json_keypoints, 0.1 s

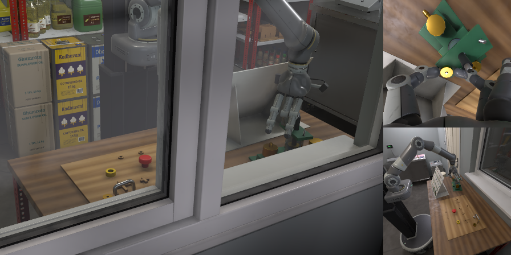R 691 186 951, 0 0 -100, 51 -86 0, 30, tips 0 -28 157, 30 122 159, 0 25 161, -30 122 159. Base. Camera 1800 -945 1641, -75 51 -43, 54 84 6
{"arm": {"points": [690.8, 186.2, 1071.2, 678.5, 207.4, 951.2, 703.7, 164.8, 951.3], "thumb": [0.0, -27.7, 157.5], "index": [30.3, 122.5, 158.8], "middle": [0.0, 25.2, 160.6], "ring": [-30.3, 122.2, 159.1]}, "base": [0.0, 0.0, 0.000]}

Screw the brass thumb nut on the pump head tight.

{"arm": {"points": [690.6, 186.1, 1071.0, 679.4, 204.9, 951.0, 702.5, 167.2, 951.1], "thumb": [0.0, -23.7, 157.5], "index": [30.3, 124.5, 157.3], "middle": [0.0, 20.2, 159.6], "ring": [-30.3, 124.3, 157.0]}}
